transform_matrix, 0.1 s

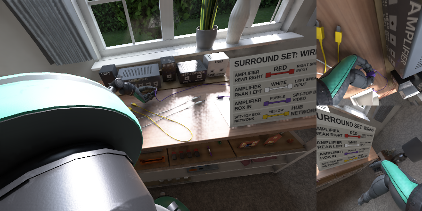R 535 -40 257, 0 0 -100, 100 0 0, 96, tips 15 -12 123, 21 106 124, 4 106 125, -13 107 122, -28 104 102. L 418 561 69, 96 -26 -9, 9 -4 100, 10, tips 15 -35 124, 23 -60 125, 7 -59 124, -10 -42 56, -22 -42 51. Base. Head 52 40. Camera 117 67 517, 38 60 -70, 77 -62 -12
right matrix: 0.001 1.000 -0.002 0.535 1.000 -0.001 0.002 -0.040 0.002 -0.002 -1.000 0.257; gripper: 0.096; thumb: 0.015 -0.012 0.123; index: 0.021 0.106 0.124; middle: 0.004 0.106 0.125; ring: -0.013 0.107 0.122; little: -0.028 0.104 0.102
left matrix: 0.266 0.086 0.960 0.418 0.964 -0.039 -0.263 0.561 0.014 0.996 -0.093 0.069; gripper: 0.010; thumb: 0.015 -0.035 0.124; index: 0.023 -0.060 0.125; middle: 0.007 -0.059 0.124; ring: -0.010 -0.042 0.056; little: -0.022 -0.042 0.051
base: 0.000 0.000 0.000
head: 0.900 0.693

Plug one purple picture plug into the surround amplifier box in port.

right matrix: 0.001 1.000 -0.002 0.535 1.000 -0.001 0.002 -0.040 0.002 -0.002 -1.000 0.258
left matrix: 0.267 0.086 0.960 0.421 0.964 -0.040 -0.264 0.564 0.015 0.996 -0.093 0.069; gripper: 0.000; thumb: 0.016 -0.044 0.121; index: 0.023 -0.055 0.123; middle: 0.006 -0.054 0.123; ring: -0.011 -0.043 0.056
